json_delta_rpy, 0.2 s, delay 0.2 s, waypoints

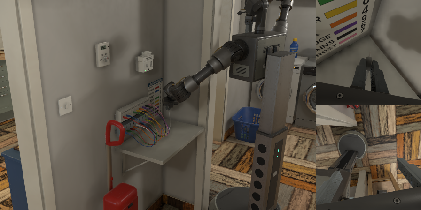R 280 -250 665, 0 0 -100, 34 -94 0, 110. L 560 286 138, 55 -33 -77, -52 -85 -1, 11. Base. Camera -1040 1891 966, 69 -65 -34, -68 -73 0

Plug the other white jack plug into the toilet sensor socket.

{"right": {"position": {"x": 0.6, "y": -0.6, "z": 0.8}, "rotation": {"roll": 0.4, "pitch": -0.2, "yaw": -0.8}}, "left": {"position": {"x": -44.7, "y": 69.3, "z": 60.0}, "rotation": {"roll": 0.1, "pitch": 0.0, "yaw": 11.8}, "grip": 0.00}, "base": {"forward": 0.3, "left": 0.0, "turn_left": -0.1}}
